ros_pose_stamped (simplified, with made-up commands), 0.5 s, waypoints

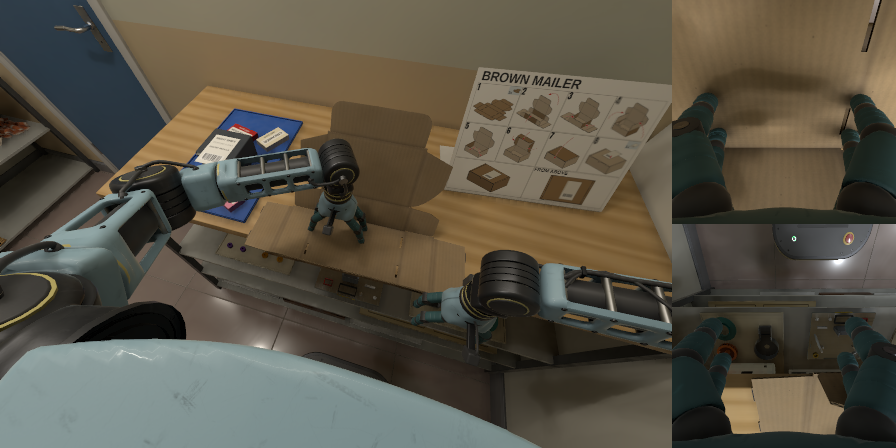R 291 -165 881, 0 0 -100, -1 100 0, 107, tips 19 -62 131, 19 61 131, -19 61 131, -19 -61 131. L 447 113 874, 1 0 -100, -1 100 0, 112, tips 18 66 131, 19 -66 131, -19 -66 131, -19 66 131. Base. Head 17 57. Camera 115 19 1425, 52 16 -84, 29 -96 0
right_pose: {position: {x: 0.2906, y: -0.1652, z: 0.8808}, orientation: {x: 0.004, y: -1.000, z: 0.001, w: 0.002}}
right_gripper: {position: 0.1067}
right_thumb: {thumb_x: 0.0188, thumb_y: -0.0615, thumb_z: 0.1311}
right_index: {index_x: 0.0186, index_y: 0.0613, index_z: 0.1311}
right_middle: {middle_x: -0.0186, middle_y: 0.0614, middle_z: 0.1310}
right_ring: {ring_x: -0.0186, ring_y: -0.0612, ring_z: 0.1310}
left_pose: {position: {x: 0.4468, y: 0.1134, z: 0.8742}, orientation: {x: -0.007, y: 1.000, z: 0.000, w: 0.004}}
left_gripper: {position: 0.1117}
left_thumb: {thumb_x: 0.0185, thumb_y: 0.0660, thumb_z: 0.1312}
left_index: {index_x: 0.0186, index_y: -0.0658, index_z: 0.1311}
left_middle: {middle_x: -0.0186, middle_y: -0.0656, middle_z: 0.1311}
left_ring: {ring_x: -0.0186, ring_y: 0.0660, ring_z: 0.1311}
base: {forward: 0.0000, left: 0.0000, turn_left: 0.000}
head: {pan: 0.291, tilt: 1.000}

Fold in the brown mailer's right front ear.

right_pose: {position: {x: 0.3714, y: -0.1352, z: 0.8926}, orientation: {x: 0.004, y: -1.000, z: 0.001, w: 0.002}}
right_gripper: {position: 0.1117}
right_thumb: {thumb_x: 0.0188, thumb_y: -0.0659, thumb_z: 0.1311}
right_index: {index_x: 0.0186, index_y: 0.0659, index_z: 0.1311}
right_middle: {middle_x: -0.0186, middle_y: 0.0662, middle_z: 0.1310}
right_ring: {ring_x: -0.0186, ring_y: -0.0659, ring_z: 0.1310}
left_pose: {position: {x: 0.4454, y: 0.1147, z: 0.8611}, orientation: {x: -0.003, y: 1.000, z: 0.000, w: 0.001}}
left_gripper: {position: 0.1016}
left_thumb: {thumb_x: 0.0188, thumb_y: 0.0592, thumb_z: 0.1334}
left_index: {index_x: 0.0186, index_y: -0.0572, index_z: 0.1340}
left_middle: {middle_x: -0.0186, middle_y: -0.0602, middle_z: 0.1333}
left_ring: {ring_x: -0.0186, ring_y: 0.0581, ring_z: 0.1340}
base: {forward: 0.0000, left: -0.0003, turn_left: 0.000}
head: {pan: 0.275, tilt: 0.997}
